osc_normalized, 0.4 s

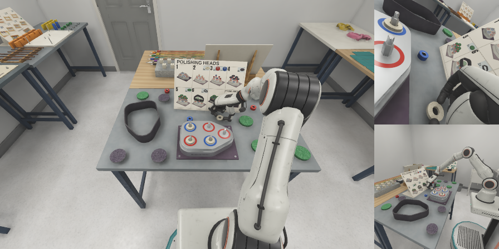R 692 -65 8, 0 0 -100, 56 83 0, 19, tips 24 38 154, 24 95 156, 9 62 93, -14 58 83, -30 58 76. Base. Camera 22 153 713, 66 -2 -75, -3 -100 0

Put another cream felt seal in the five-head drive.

[-0.349, 0.027, 0.380, 0.001, 0.000, -0.250, 0.94, 0.003, 0.009, 0.001, 0.006, -0.006, -0.002, 0.000, 0.007, -0.006, -0.006, 0.010, -0.007, 0.000, 0.000, 0.000, 0.000, 0.000, 0.000]
